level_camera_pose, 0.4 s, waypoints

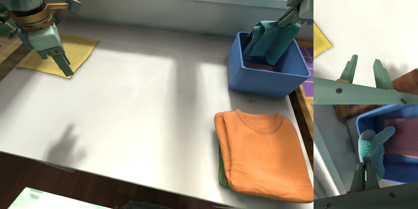R 388 254 467, 10 86 49, -17 50 -85, 5. L -251 299 316, 0 100 -1, 48 -1 -88, 34. Base. Head 12 57. Camera 450, 0 84 54, 100 0 0
R597564367510586549483550415005 L437575329500600499548499412034 B500500500 E500500

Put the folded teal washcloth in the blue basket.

R598571373511583555484556419004
